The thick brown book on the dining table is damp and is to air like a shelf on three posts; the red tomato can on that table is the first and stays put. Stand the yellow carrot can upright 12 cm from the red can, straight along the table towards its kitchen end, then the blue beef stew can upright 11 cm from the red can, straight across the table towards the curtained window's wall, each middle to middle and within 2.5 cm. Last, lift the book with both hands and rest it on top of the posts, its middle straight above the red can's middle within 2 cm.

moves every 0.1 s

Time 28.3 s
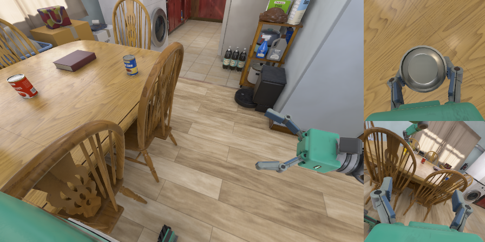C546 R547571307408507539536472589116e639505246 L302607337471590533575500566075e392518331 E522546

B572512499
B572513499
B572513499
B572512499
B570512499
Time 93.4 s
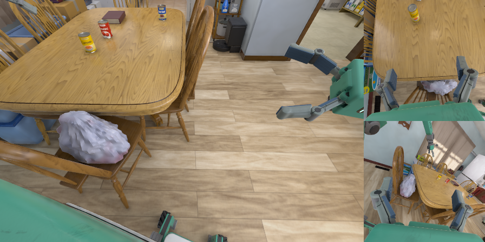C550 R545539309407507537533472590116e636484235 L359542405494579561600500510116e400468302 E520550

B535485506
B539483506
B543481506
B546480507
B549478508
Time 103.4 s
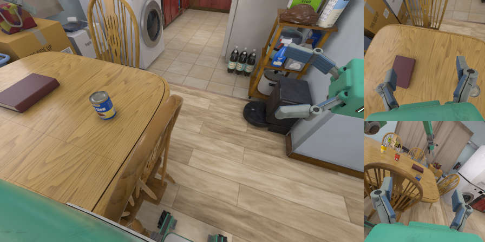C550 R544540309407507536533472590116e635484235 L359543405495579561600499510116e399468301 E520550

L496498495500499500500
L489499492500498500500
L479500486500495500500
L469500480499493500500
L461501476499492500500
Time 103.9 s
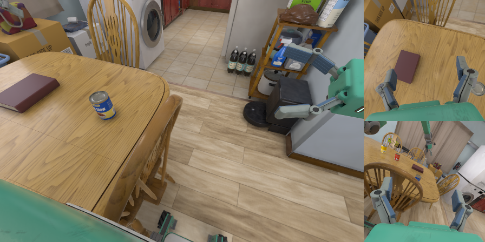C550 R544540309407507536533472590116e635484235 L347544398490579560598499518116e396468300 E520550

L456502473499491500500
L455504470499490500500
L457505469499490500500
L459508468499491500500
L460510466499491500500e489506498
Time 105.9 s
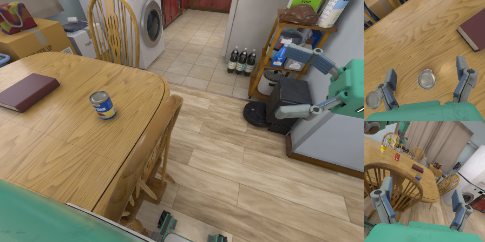C550 R544540309407507536533472590116e635484235 L274578317459584536565499576116e371489299 E520550

L481517453500491500500e484520497
L483516451499490499500e486521499
L485515450499490499500e485521497
L486514450499491500500e484518492
L487514450499491500500e483518489
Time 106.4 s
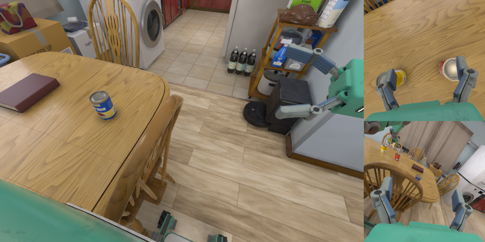C550 R544540309407507536533472590116e635484235 L266587294455585528552500585116e362499296 E520550

L488511449500491500500e485524495
L490509447500490499500e486525495
L492507446499490499500e486521490
L494506447499491500500e487518488
L495505452499492500500e488520490
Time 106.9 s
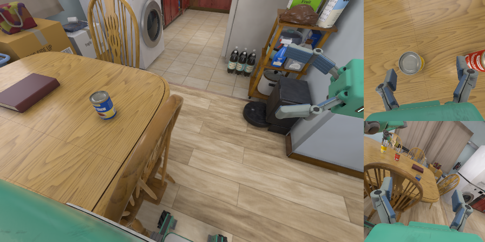C550 R544540309407507536533472590116e636484236 L261593263451585518535500594116e355510291 E520550

L496504460500493500500e490523494
L498502471500494500500e492520496
L499501481
L500500490
L500498496500499500500
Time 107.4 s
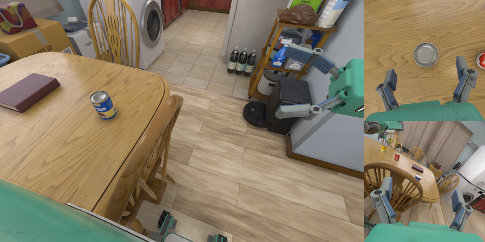C550 R544540310407507536533472590116e636484236 L259594252451586515529500596116e352517289 E520550

hold
hold
L500502500
L498506500
L495513502
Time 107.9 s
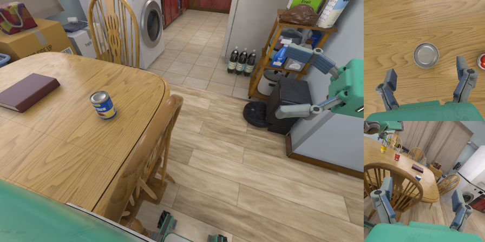C550 R544540310407507536533472590116e635484236 L259597253451586515528500596116e351518288 E520550

L492519503
L491523504
L491525504
L492522503
L494519503
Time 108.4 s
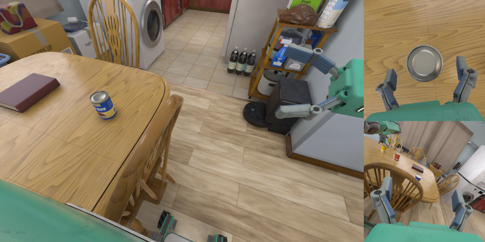C550 R544540310407507536533472590116e636484236 L254610255451586515528500596116e348526284 E520550

L495514501
L497510500
L499506500
L500503500
hold
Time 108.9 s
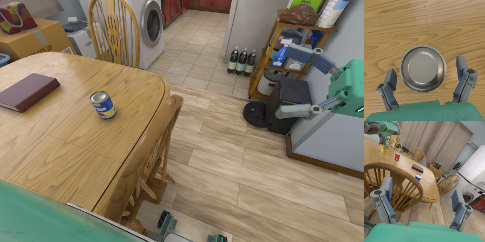C550 R545540310407507536533472590116e636484236 L252615256451586515528500596116e347530282 E520550

hold
L501498498500500500460
L501498498500500500460
L500498498500500500460
L500498499500500500460
L501498499500500500460
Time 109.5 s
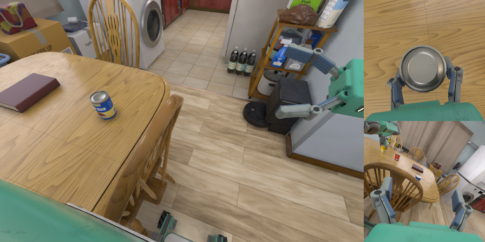C550 R545540310407507536533472590116e636484236 L252615256451586515528500596076e347531282 E520550

L501499499500500500460
L501498499500500500490
L501498499500500500490
L501498499500500500490
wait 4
L501496499
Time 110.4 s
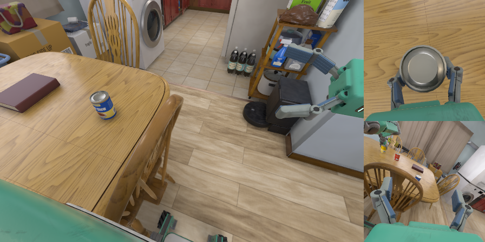C550 R545540310407507536533472590116e636484236 L252615256451586514528500596075e347531282 E520550

L502492500
L509488502500501500500
L517485506500502501500
L528486511500503501500
L538487515500503500500
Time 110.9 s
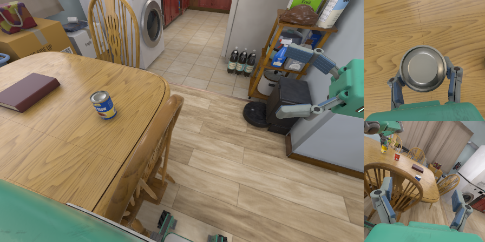C550 R545540309407507537533472590116e636484235 L261611260451586516531500595075e350522287 E520550

L545490517501504500500
L548494519501505500500
L550496519500505499500
L549496520500505499500
L547496522500506500500
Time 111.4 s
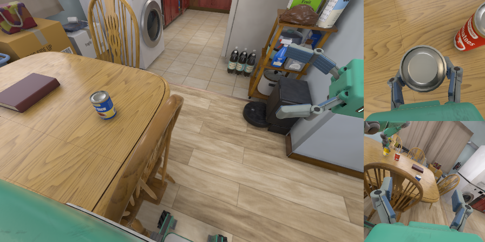C550 R545540309407507537533472590116e636484235 L286609271452586520539500592075e360505296 E520550

L544497526501507500500
L541497531501508499500
L537497536500509499500
L534497539500510500500
L531497541501511500500
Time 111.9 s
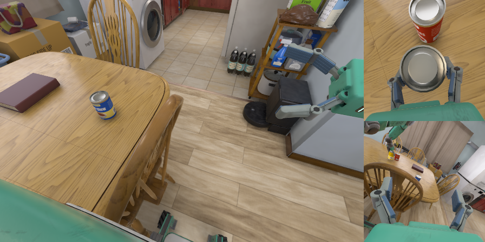C550 R544540309407507537533472590116e636484235 L306609290456586527553500585075e370495303 E520550

L526496543501511500500
L519496545500510500500
L512497547500510500500
L504496548501510500500
L498496548501509500500
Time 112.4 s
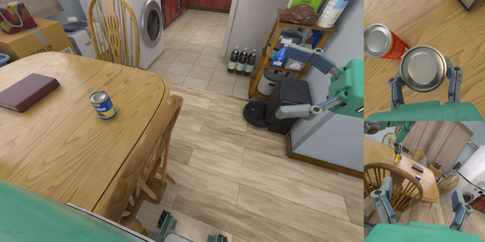C550 R544540309407507536533472590116e635484235 L313610313462586534567500574075e377491307 E520550

L493496545501508500500
L487497537501506500500
L482497528501503500500
L476497518
L472497512
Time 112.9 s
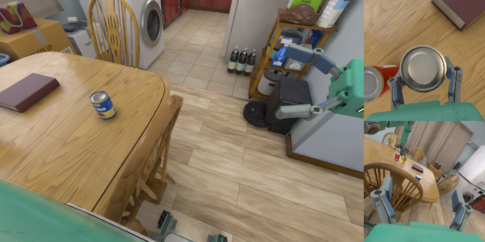C550 R544540309407507536533472590116e636484235 L302610333466586538573499568075e372494304 E520550

L472498507500498501500
L476498505
L484497503
L491496501
L497495499501499500500
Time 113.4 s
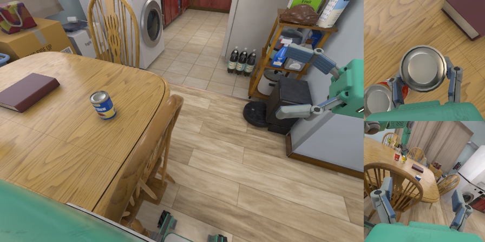C550 R545540309407507537533472590116e636484235 L292611335464586537572500569075e368500303 E520550

L500495498
hold
hold
L502497498
L502498498
L502501499
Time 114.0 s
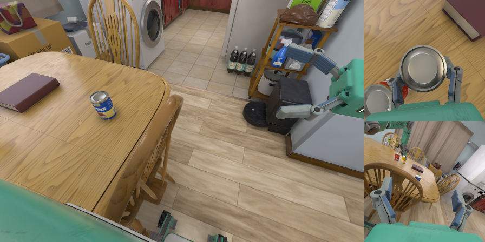C550 R545540309407507537533472590116e636484235 L292612336464586537572500570075e367501303 E520550

L501502499
L501503498
L502502498
L502501498
L501500498500500500524
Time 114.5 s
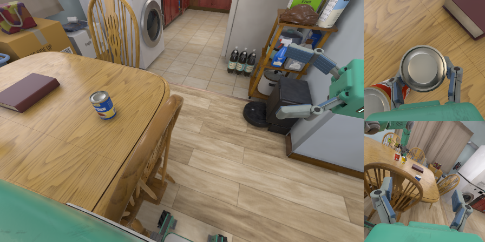C550 R545540309407507536533472590116e636484235 L292615336464586537572500570075e366503303 E520550

L501499498
hold
hold
hold
hold
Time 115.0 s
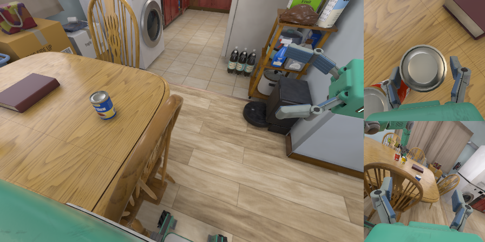C550 R544540309407507536533472590116e636484235 L292615336464586537572500570099e365503303 E520550

hold
hold
L502494498
L503490497
L504482496
L505475494
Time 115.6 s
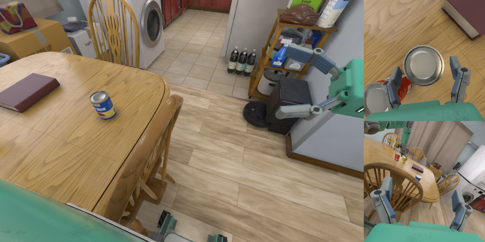C550 R544540309407507536533472590116e636484235 L293610335464586537572500570099e367500303 E520550

L506466494
L507460494500501500517
L511459498500502500500
L517464503500503500500
L526475512500505500500
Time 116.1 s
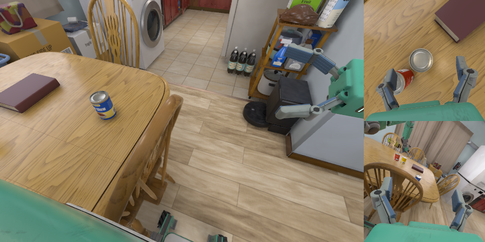C550 R544540309407507536533472590116e635484235 L299591335465586539574500567116e378487305 E520550

L533486520500506500500
L538494525500508500500
L542498527500509500500
L545499526500510500500
L546500524501510500500
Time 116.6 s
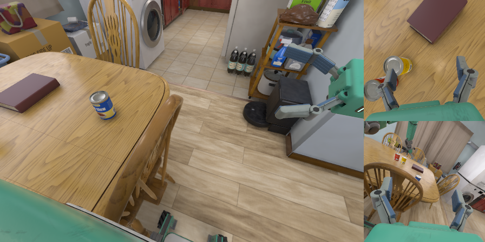C550 R544540309407507536533472590116e635484235 L321589350472585544584500554116e387479305 E520550

L547500523501510500500e513492502
L548500521500510500500e516494505
L549501519500510500500e517494506
L550501517501511500500e519495508
L550501514501511500500e523496511
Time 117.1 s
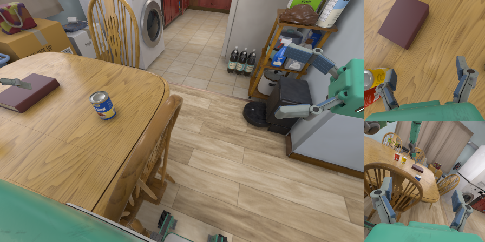C550 R544540309407507536533472590116e635484235 L347591361480585549593501537116e396474307 E520550

L551501512500511499500e527498512
L551501510500510499500e529498512
L551501508501510500500
L552501506501511500500
L553501504500512500500
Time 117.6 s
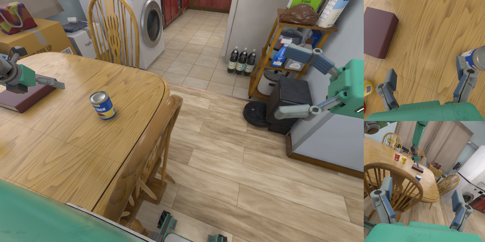C550 R544540309407507536533472590116e635484235 L375592367490585552598501518116e414473314 E520550

L552500501500512499500
L552500498500511499500
L552500496501511500500
L552500495501512500500
L547500493500511499500
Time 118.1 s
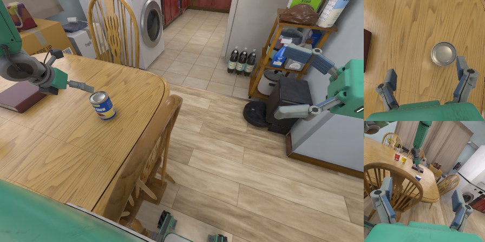C550 R544540309407507536533472590116e634484235 L402593366501584554600501497116e433472315 E520550

L539499493500509499500
L528499494500507500500
L517499496500504500500
L508499498
hold
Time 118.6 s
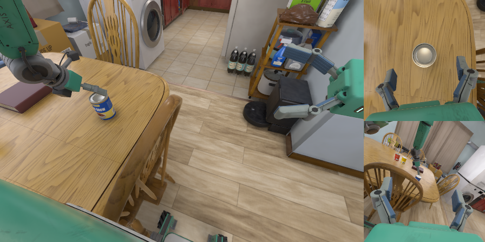C550 R544540309407507536533472590116e634484235 L413593364506584553599501488116e441471314 E520550

hold
L499498499
hold
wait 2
L499499499
hold
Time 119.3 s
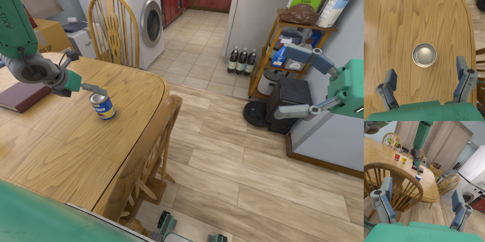C550 R544540309407507536533472590116e634484235 L413594364506584553599500488116e441471314 E520550

hold
hold
L500502501
L501506503
L501512507
L501518510
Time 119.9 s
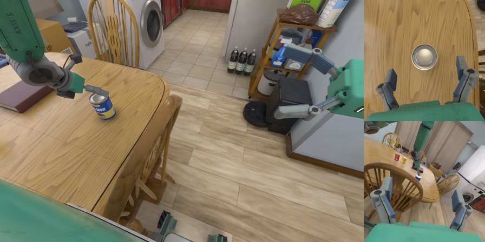C550 R544540309407507537533472590116e634484235 L413598367506584553599500488116e441474317 E520550

L502522512
L502523512
L501521510
L501519508
L501514505
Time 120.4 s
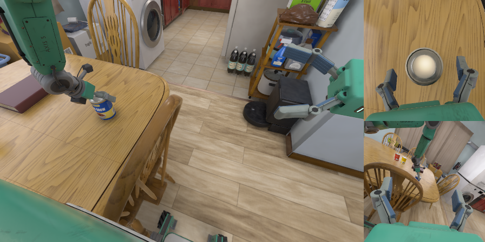C550 R544540309407507537533472590116e634484235 L414610373506585553599500488116e442486326 E520550

L501510502
L500505501
L500503500
hold
hold
